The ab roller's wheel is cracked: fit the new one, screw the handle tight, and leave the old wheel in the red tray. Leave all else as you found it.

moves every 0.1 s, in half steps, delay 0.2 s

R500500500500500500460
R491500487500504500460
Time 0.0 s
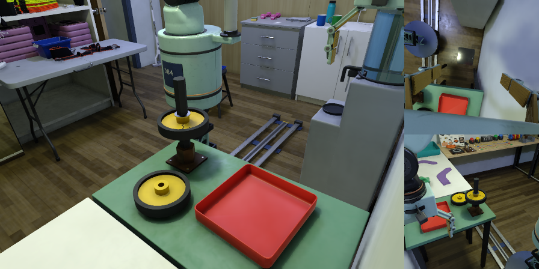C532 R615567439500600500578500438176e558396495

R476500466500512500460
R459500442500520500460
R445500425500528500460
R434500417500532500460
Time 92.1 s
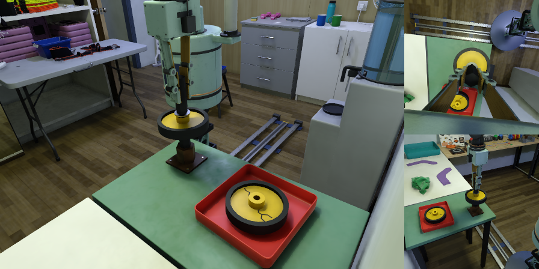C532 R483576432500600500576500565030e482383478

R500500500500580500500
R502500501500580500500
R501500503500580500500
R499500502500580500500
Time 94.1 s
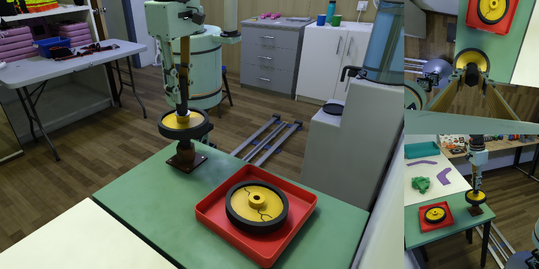C532 R483577432499600500426499432030e483383478

R500500500500562500500
R502500501500528500500
hold
hold
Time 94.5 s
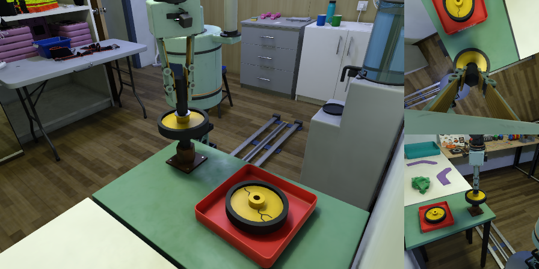C532 R483577432500600500405500470030e482383478

R500500500500500500516
hold
hold
hold
hold
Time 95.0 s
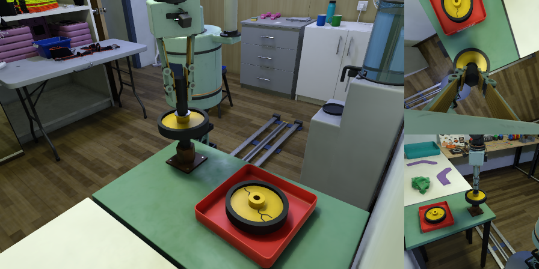C532 R483577432500600500405500470040e482383478

hold
R500500500500494500500
R500500500500466500500
R500500500500436500500
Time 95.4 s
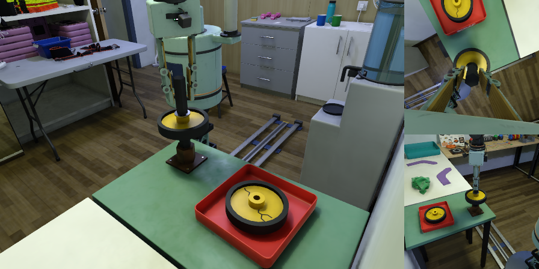C532 R483577432500600500405500468047e482383478

R500500500500420500500
R500500500500418500500
R500500500500420500500
R500500500500420500500
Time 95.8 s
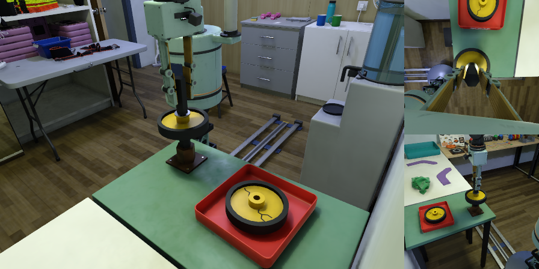C532 R483577432500600500430500428047e482383478

R500500500500420500500
R500500500500420500500
R500500500500420500500
R500500500500420500500
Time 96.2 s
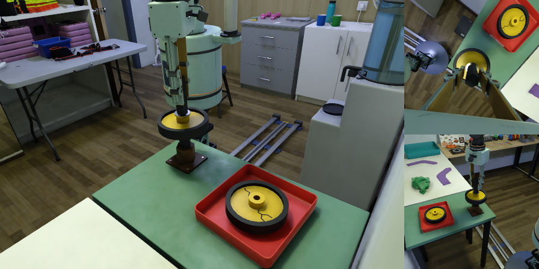C532 R483577432500600500493500400047e482383478

R500500500500420500500
R500500500500420500500
R500500500500420500500
R500500500500420500500
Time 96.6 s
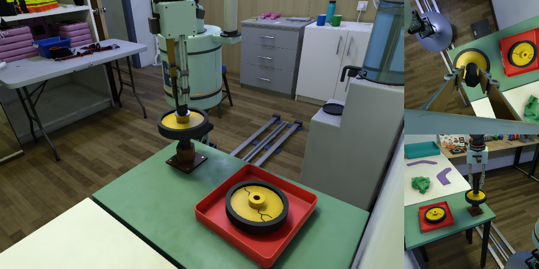C532 R483577432500600500552499415047e482383478

R500500500500420500500
R500500500499420502500
R500500500499420502500
R502498501500420500500
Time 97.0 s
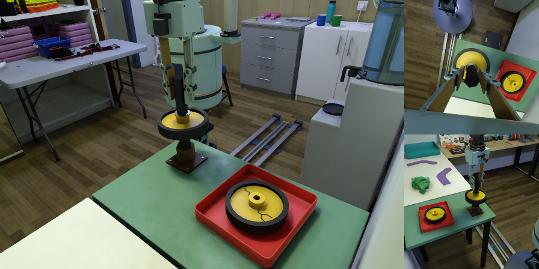C532 R483577432500600500592500461047e482383478

R500500500502420501500
R500500500500420500500
R500500500500420500500
R499500502500420500500
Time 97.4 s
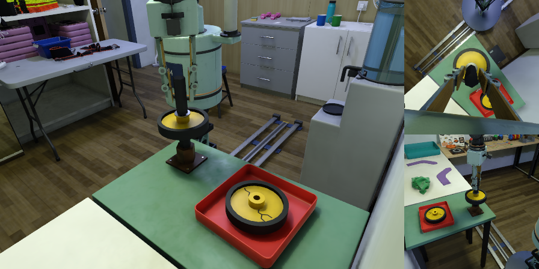C532 R483577432500600500598500522047e482383478

R501500498500420500500
R500500500500420500500
R500500500500420500500
R500500500500420500500
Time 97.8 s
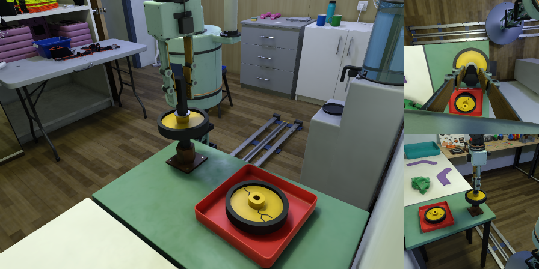C532 R483576432500600500567500574047e482383478

R500500500500420500500
R500500500500420500500
R500500500500422500500
R500500500500422500500
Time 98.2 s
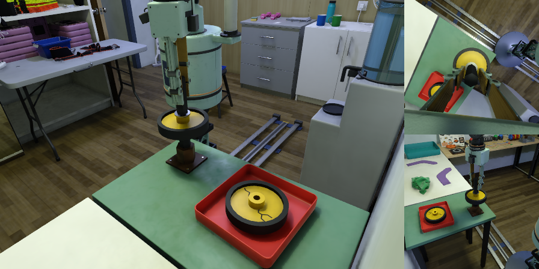C532 R483576432500600500519500598047e482383478

R499500502500420500500
R500500500500420500500
R500500500500420500500
R500500500500430500500
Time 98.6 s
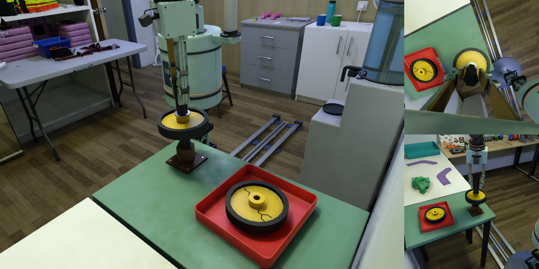C532 R483577432500600500452500588047e482383478

R500500500500460500500
hold
hold
R500500500500502500460
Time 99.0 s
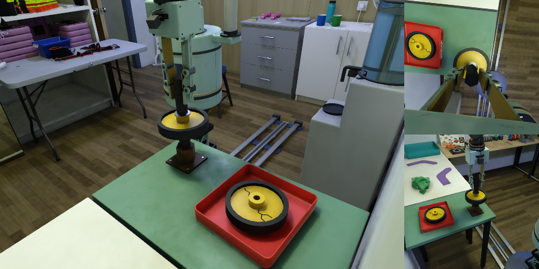C532 R483577432500600500425500567047e482383478

R500500500500502500460
R500500500500500500460
hold
R500500500500500500463
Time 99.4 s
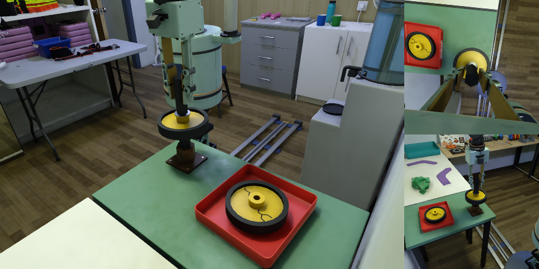C532 R483577432500600500426500567044e482383478

hold
R500500500500502500500
R500500500500526500500
R500500500500558500500
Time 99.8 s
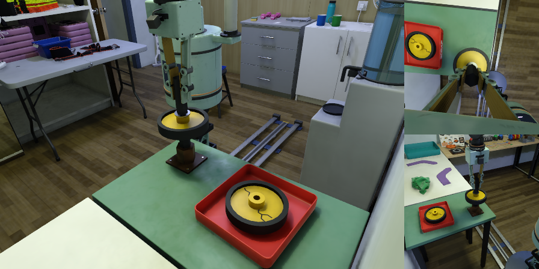C532 R483577432500600500426500567030e482383478

R500500500500576500500
R500500500500580500500
R500500500500580500500
R499500502500580500500
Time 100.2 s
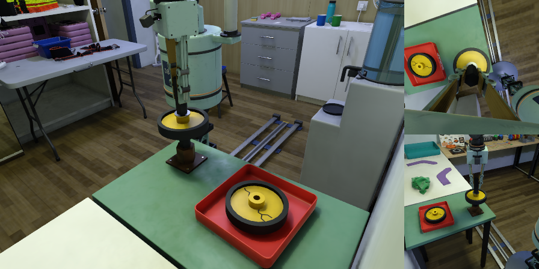C532 R483577432500600500470500595030e482383478

R499500502500580500500
R499500502500580500500
R500500500502580501500
R500500500502580501500
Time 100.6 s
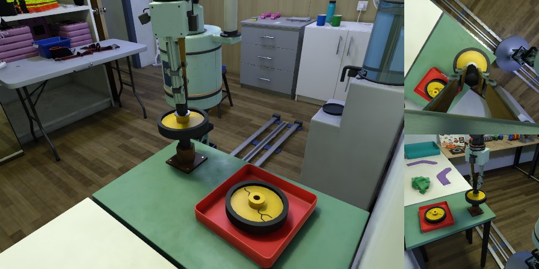C532 R483577432500600500531500595030e482383478

R499500502500580500500
R499500502500580500500
R499500502502580501500
R500500500502580501500
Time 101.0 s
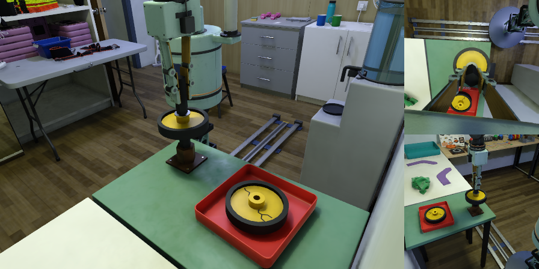C532 R483577432500600499580500560030e482383478

R499500502502580501500
R499500502502580501500
R501500503502580501500
R502500501502580501500
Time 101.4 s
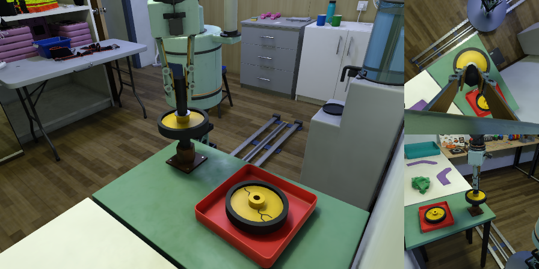C532 R483577432500600499600500502030e482383478

R502500501503582499500
R500500500503580499500
R499500502503580499500
R500500500503580499500
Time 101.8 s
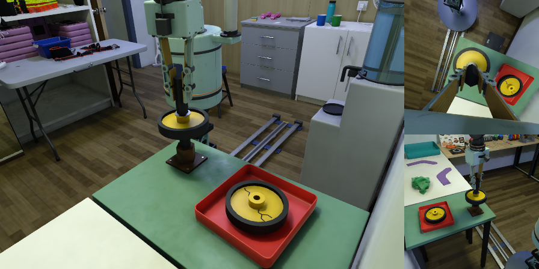C532 R483577432500600499583500444030e482383478

R502500501501580498500
R502500501501580498500
R502500501501580498500
R500500500501580498500
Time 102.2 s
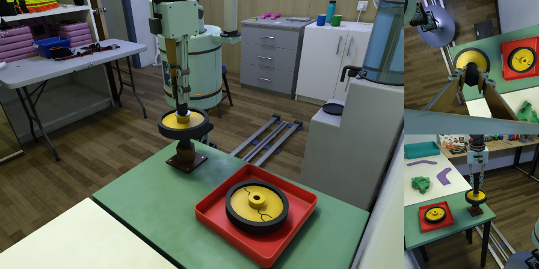C532 R483577432500600499534499406030e482383478

R500500500501580498500
R500500500501580498500
R500500500501580498500
R502500501501580498500
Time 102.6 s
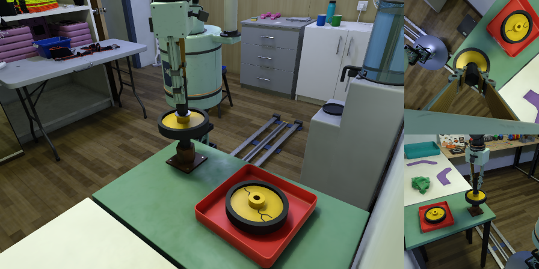C532 R483577432500600500474499404030e482383478

R502500501501580498500
R502500501500580500500
R500500500501580498500
R500500500501578498500
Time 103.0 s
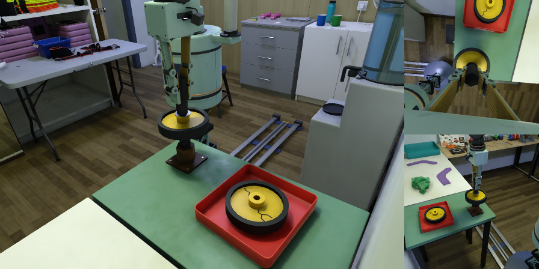C532 R483577432499600500423499437030e483383478

R500500500501550498500
hold
R502500501500502500500
hold
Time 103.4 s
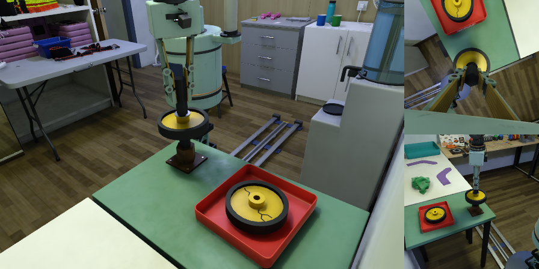C532 R483577432500600500405500470030e482383478

hold
R500500500501500498516
hold
hold
